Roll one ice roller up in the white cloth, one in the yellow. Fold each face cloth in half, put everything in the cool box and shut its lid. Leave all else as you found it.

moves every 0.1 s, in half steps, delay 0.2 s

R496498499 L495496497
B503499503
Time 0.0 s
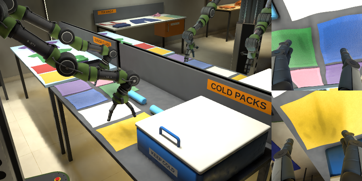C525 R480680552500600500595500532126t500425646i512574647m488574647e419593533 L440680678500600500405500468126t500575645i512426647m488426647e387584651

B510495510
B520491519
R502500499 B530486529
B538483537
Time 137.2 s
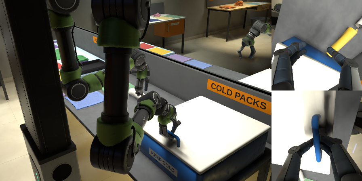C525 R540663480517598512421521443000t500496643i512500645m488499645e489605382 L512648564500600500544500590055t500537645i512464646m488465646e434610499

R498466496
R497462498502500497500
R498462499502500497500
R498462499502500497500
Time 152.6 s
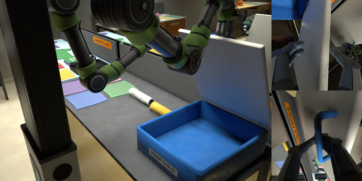C525 R604570527498600499419498441000t500494644i512503646m488502646e548571468 L576594563589539475540463584069t500544645i512458646m488457646e453607513

Lt500488500i500512500m500512500
Lt500488500i500512500m500512500
Lt500488500i500512500m500512500
Lt500488500i500511500m500512500
Lt500488500i500511500m500512500
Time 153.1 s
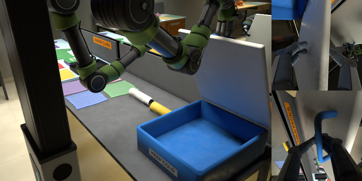C525 R604570527498600499419498441000t500494644i512503646m488502646e548571468 L576594563589539475540463584047t500533645i512469646m488468646e453607513

Lt500488500i500511500m500512500
Rm500499499 Lt500489500i500511500m500498500
Lt500499499i500499500m500502499
Lt500497498i500499499m500506498
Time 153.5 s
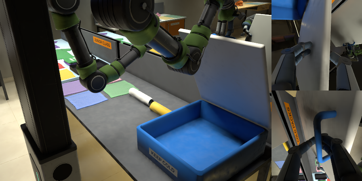C525 R604569527498600499419498441000t500494644i512502646m488502646e548571468 L576594563589539475540463584024t500520646i512481646m488476648e453607513

Rm500498500 Lm500509497
Lt500500499i500499500m500506499
Rm500499500 Lt500499499i500499500
Lt500498499m500505499
Lt500496499i500501500
Li500502499m500506498
hold
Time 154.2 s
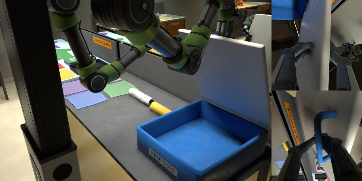C525 R604570527498600499419498441000t500494644i512502646m488502646e548571468 L576594563589539475540463584024t500520645i512482646m488476647e453607513

Rm500499499 Lt500495498i500502499m500508498
hold
hold
Li500502500
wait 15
R498498499499500502500t500498500i500502500m500502500
R500498500t500486502i500514502m500515502
R502498501498500503500t500474501i500528501m500528501
Rt500475501i500524501m500524501
R503500499496500502500t500480499i500521499m500521499
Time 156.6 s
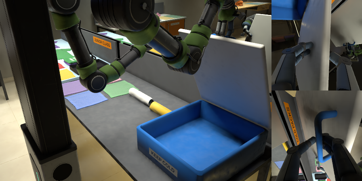C525 R604569527497600499419497441004t500487645i512508647m488509647e549571468 L576594563589539475540463584023t500519645i512482646m488476646e453607513

Rt500490499i500513499m500513499
R503498499496500502500i500511499m500511499
R500498500t500499500i500509499m500510499 Lt500497500i500503499m500507499
R500498500498500503500i500508500m500508500
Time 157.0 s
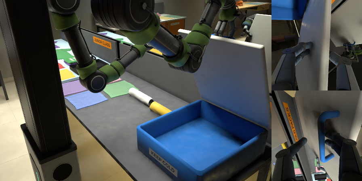C525 R605570527496600497419495441050t500464645i512531647m488531646e549569468 L576594563589539475540463584023t500519644i512482646m488475647e453607513

R500500500i500506500m500507500
R500500500
R501500498499500502500 Lm500509498
R501500498
